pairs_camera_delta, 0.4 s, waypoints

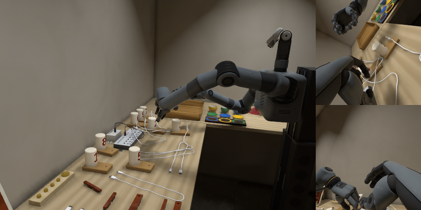R 129 -45 1505, -48 54 -69, -78 -63 5, 34, tips 17 22 123, 26 72 124, 6 72 124, -13 40 66. L 9 89 1405, -31 87 39, -25 32 -91, 14, tips 17 -25 108, 26 -68 109, 6 -44 74, -13 -40 66. Base. Camera 607, 3 -96 -26

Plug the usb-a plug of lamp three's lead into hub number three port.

R: position x=-6 y=+3 z=+1 rotation rx=+0.0 ry=+0.1 rz=-0.4 grip=+1 thumb thumb_x=+0 thumb_y=+0 thumb_z=+0 index index_x=+0 index_y=+0 index_z=+0 middle middle_x=+0 middle_y=+0 middle_z=+0 ring ring_x=+0 ring_y=+0 ring_z=+0 | L: position x=-6 y=+4 z=-1 rotation rx=-0.1 ry=+0.1 rz=-0.5 grip=+1 thumb thumb_x=+0 thumb_y=+0 thumb_z=+0 index index_x=+0 index_y=+0 index_z=+0 middle middle_x=+0 middle_y=+0 middle_z=+0 ring ring_x=+0 ring_y=+0 ring_z=+0 | base forward=+88 left=+4 turn_left=+5.9
